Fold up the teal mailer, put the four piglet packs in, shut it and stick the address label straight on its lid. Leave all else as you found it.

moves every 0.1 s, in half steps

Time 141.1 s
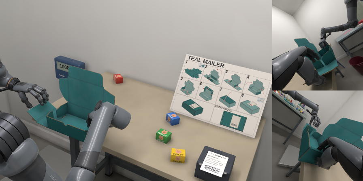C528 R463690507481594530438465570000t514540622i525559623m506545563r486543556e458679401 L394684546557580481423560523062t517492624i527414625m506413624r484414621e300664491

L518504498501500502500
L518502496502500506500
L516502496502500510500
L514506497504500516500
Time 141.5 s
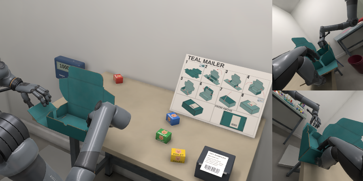C528 R463690507481594530438465570000t514540622i525559623m506545563r486543556e458679401 L397685544553583482420555524062t517492624i527414625m506413625r484414621e301664492

L515506499506500521500
L513510500507500525500
Rt506515494i499489497 L511512500508500529500e494474524
L511514500509500531500
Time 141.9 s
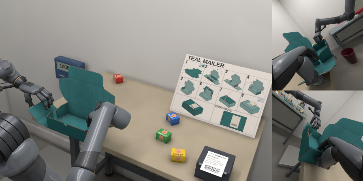C528 R463690507481594530438465570000t514540621i525559623m506545563r486543556e458679401 L398687543535593488411537527062t517493624i527414625m506414625r484413621e300660496

L509514501509500531500
Rm500498500 L510514498509502531500
L512514498509502531500
Ri499490495 L516512496509500526500
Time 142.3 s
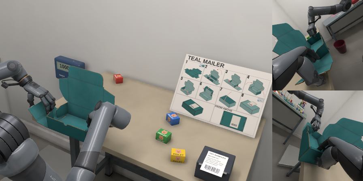C528 R463690507481594530438465570000t514540621i525558624m506545564r486543556e458679401 L399689543513599494405514529063t517493623i527414625m506414625r484413621e302655501

L522508496508500523500
L527506492505500519500
Rm500499500 L530502489504500516500
L530500489504502516500
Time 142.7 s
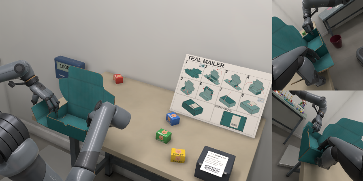C528 R463690507481594530438465570000t514540621i525559623m506545563r486543556e458679401 L403690541501600498404501529063t517493623i527414625m506414624r484413621e307653505

L529496492506502517500t501498500
L524494496507500519500
L520492497506500521500
L520488497505500519500
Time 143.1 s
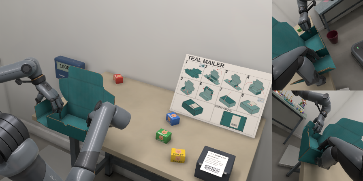C528 R463690507481594530438465570000t514540621i525559623m506545563r486543556e458680401 L408687538485599503406485530062t518492623i527414625m506414624r484414621e313650509

L520484497505500513500
L520482497503500508500t499499501
L521480494
L523478494497500497500
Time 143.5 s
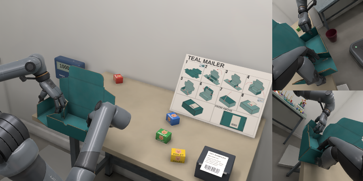C528 R463690507481594530438465570000t514541621i525559623m506545563r486543556e458680401 L412682537481598505406480529062t517493624i527415625m506414624r484414621e318648511

L519482495495500493500t500501500
L513492500498500494500t500497500i500502500m500501500r501506500
Lt501489500i500506500m500503500
L503502503t501481498i499510499m500506499
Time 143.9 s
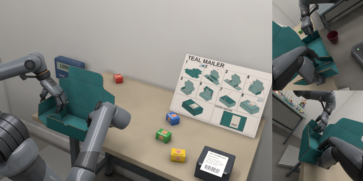C528 R463690507481594530438465570000t514540621i525559623m506545563r486543556e458680401 L413680536484599504406484529056t517490624i527419625m506416624r484419621e319648512

hold
Rt505515493 Lt501488498i500506499m500506499r500502500
Lt500493499i500504500m500506500r501507500
Li500503500m500506500r501509500
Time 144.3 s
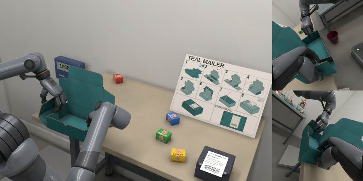C528 R463690507481594530438465570000t514540621i525559623m506545563r486543556e458680401 L413680536484599504406484529039t518480623i526426624m506422623r485422621e319648512

Rt505515494 Lt500498500m500504501r501508500
Lt500499500i500499500m500501500
Lt500501500
Lm500499500
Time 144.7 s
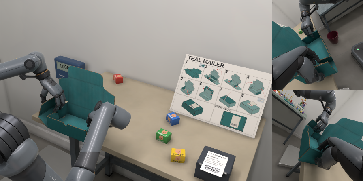C528 R463690507481594530438465570000t514540621i525559623m506545563r486543556e458680401 L413680536484599504406484529038t517481623i526427624m506426624r485430621e319648512

Li500498501
Lt500499501
Lt500499500
Ri499490495 Lt500499500i500499500
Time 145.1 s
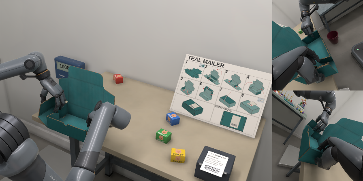C528 R463690507481594530438465570000t514540621i525559623m506545563r486543556e458680401 L413680536484599504406484529043t517485624i526426625m506425624r485430621e319648512

Rt505515495
Rm500498500 Li500499500
L506504504499500498500t500498500
Ri499489496 L513494500497502491500
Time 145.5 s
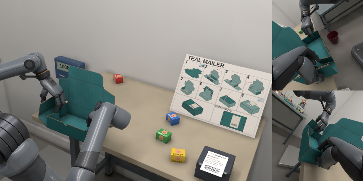C528 R463690507481594530438465570000t514540621i525559623m506545563r486543556e458680401 L413680536485599504406484529044t517486624i526426625m506425624r485430621e319648512

L521482494493502479500i500499500
L526478491491500476500t500499500i500497500m500497501r499492500
L528478490492500477500t500504500i501491500m500491501r499487500
L525486493493500481500t500508500i501490500m500490500r499486500
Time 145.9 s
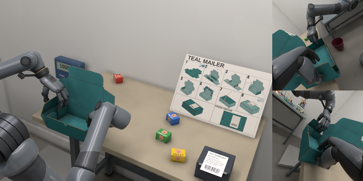C528 R463690507481594530438465570000t514540622i525559623m506545563r486543556e458680401 L418675533501600498405501531050t517488624i526422625m506421625r485423621e318650510

L515496499t500507500
L507502502t500504500
hold
R503504503500500500500
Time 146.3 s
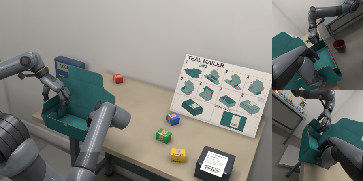C528 R463690507481594530438465570000t514541622i525559623m506545564r486543556e458680401 L420674532505600497405506530066t516496624i527414625m506414624r484414621e318651509

Lt501498500
Rt505514494 L501502504t501497500
Lt501496500
Rm500500499 Lt501496500
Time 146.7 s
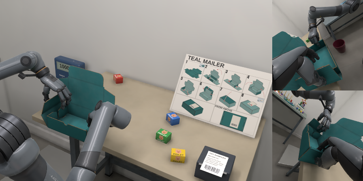C528 R464690508481594530438465570000t514540621i525559623m506544564r486543556e458680401 L420674533505600497405506530064t517495623i527414625m506414624r484414621e318651509

L502500499499500498500t501496500
L511496494499500492500t500496500
Rm500500499 L519492487499500485500t500497500i500498500m500498500r500498500
L528494484497498486500
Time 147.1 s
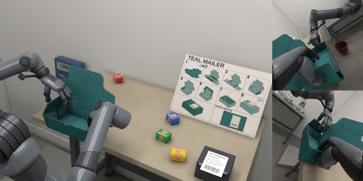C528 R464690508481594530438465570000t514540621i525559623m506545563r486543556e458680401 L422673531511599496405511530063t517494623i527414625m506414624r484414621e317653508

L534500481497500491500t501500500i500497500m500497500r500497500
L536506483498500494500t500502500i500496500m500496500r500496500
L536510483i500498500m500497500r500498500
R500504500 L533518484501500504500t500506500i501495500m500494500r499494500
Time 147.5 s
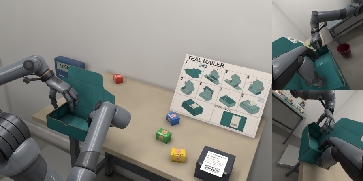C528 R464690508481594530438465570000t514540621i525559623m506545563r486543556e458679401 L431674527515599495406516530071t516497623i528410625m506410624r484410621e322655508

L529526487503500509500t500503500i500498500m500498500r500498500
Ri499488495 L528532488505500513500t501507500i501494500m500494500r499493500
Rm500501500 L522538490505500515500t501506500i501495500m500495500
L515540495506500517500
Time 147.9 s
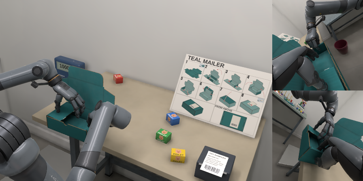C528 R464690508481594530438465570000t514541621i525559623m506546563r486543556e458679401 L436680525504600499405504531088t516508622i528403625m506403624r483403621e328654509

L508540497507500519500t502501501i500497500m500497500r500498500
Rm500499500 L501538502504500518500t502501500i500496500m500496500r500496500
L495538504504500516500t502499500
L493534505504498511500t503501499i501495499m500494500r499494500
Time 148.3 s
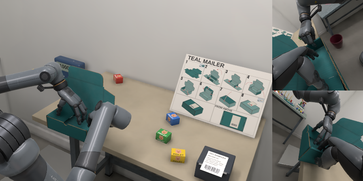C528 R464690508481593530438465570000t514541621i525559623m506545563r486543556e458680401 L436686525490599503405489531094t517509623i529399625m506399624r483399621e334652510

Rm500499500 L492530507503498508500
Rt504514494 L492522507502500506500t502503499
L492518507501500504500t501501500
Rm500499500 L493510505501500502500
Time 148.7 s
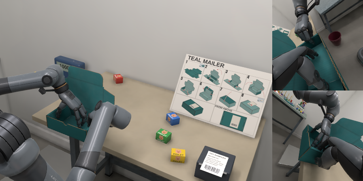C528 R464690508481593530438465570000t514541621i525559623m506545564r486543556e458680401 L436690525486599505406485530096t519508623i529396624m506395625r482395621e335652510

L495506504t499501500
Lt499501500
Lt499500500
Lt499501499
Lt498501499
hold
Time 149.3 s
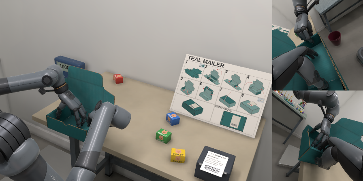C528 R464690508481593530438465570000t514541621i525559623m506545564r486543556e458680401 L435690526485599505406484530092t519504623i529396624m506395625r482395621e335652510

Rt504513495
hold
Ri499487495
hold
hold
Ri499487494 Lt498502500
hold
Rm500501500
hold
hold
Rm500499500 Lt498503499
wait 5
Lt499503499
hold
Rt504513496i499486494
hold
Rm500499501
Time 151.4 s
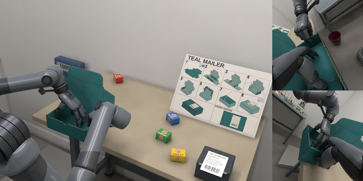C528 R464690508481593530438465570000t514541622i525559623m506545564r486543556e458680401 L435690526485599505406485530092t517504623i529396624m506395625r482395621e335652510

hold
Rt504512495
hold
Lt500503500
hold
hold
Rm500500499
hold
hold
Rt504512495
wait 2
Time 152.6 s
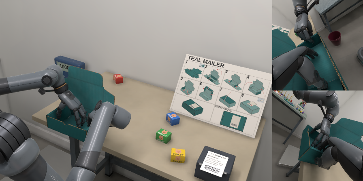C528 R463690508481593530438465570000t514541621i525559623m506545563r486543556e458680401 L435690526485599505406485530092t518504623i529396624m506395625r482395621e335652510

hold
hold
hold
hold
Ri499485494m500501500
hold
hold
Ri499485493m500499500
Rm500499501
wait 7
Rm500499500
hold
hold
hold
Rt504512495
hold
hold
hold
hold
R502508499m500500501
R502514499 L498502501
R504518499 L495502504
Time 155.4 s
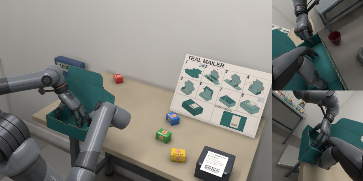C528 R463690508481593531438464570000t514540621i525559623m506545563r486543556e458680401 L435690526485599505406485530092t517504623i529396624m506395624r482395621e335652510

R504524499 L490502508t500503499
R502528499 L486502509
R504532499 L483504512t500505499
R504532499 L484504514
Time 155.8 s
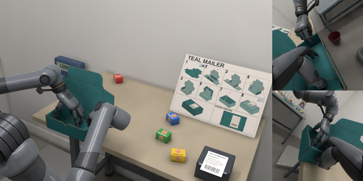C528 R463690508481593532438463569000t514541621i525559623m506546564r486543556e458680400 L433689526486599505406485530086t518498624i529396624m506395624r482395621e333652510

L484506514t500509499
R504532499t503511496m500499500
hold
Rm500498500
hold
Lt500514498
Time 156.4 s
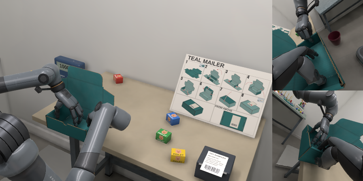C528 R463690508481593532438463569000t514541621i525559623m506546564r486543556e458680400 L431689527486599505406485530080t519492624i529396624m506395624r482395621e332652510

hold
Rt503511497m500498500
Ri499484493
hold
hold
Rt503511496m500498499
hold
hold
Lt499515498
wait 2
L495510508498500501500
hold
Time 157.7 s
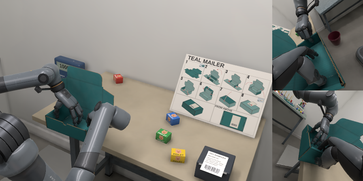C528 R463690508481593532438464569000t514541622i525559623m506545564r486543556e458680401 L431689527486599505406485530081t520493624i529396624m506395624r482395621e332652510

hold
Rt503510495
Lt498514498
Rm500497498
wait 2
Ri499484493
Lt497514498
Rm500498498
Rt504512496
Rm500499499
hold
Rt503512496i499485493 L493508511
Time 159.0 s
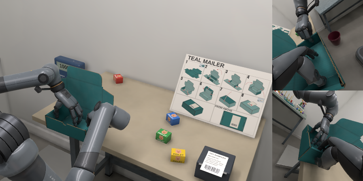C528 R463690508481593532438464569000t514540621i525558623m506545563r486543556e458680401 L431689527486599505406485530081t519493624i529396624m506395624r482395621e332652510

L490508512
Rt503512496 L488508513
L486508516
Rm500498498 L485508516
